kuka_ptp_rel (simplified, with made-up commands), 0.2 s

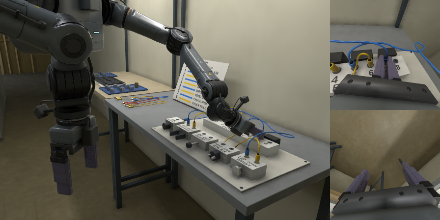R joints -35 97 9 136 -67 -15 136, 263 -382 157, 0 0 -100, 0 100 0, 94. L joints 71 11 -119 58 -29 -57 -28, 710 178 72, 80 35 -49, 40 -91 0, 11. Torso joints 573. Base. Camera 549 -805 456, -21 93 -30, 97 23 1

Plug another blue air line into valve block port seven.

R: PTP_REL {A1 -0.50, A2 0.59, A3 0.30, A4 -0.02, A5 0.56, A6 0.18, A7 0.19}
L: PTP_REL {A1 0.81, A2 -0.24, A3 -0.88, A4 0.07, A5 -0.04, A6 -0.82, A7 0.79}
L: GRIP(0.0)
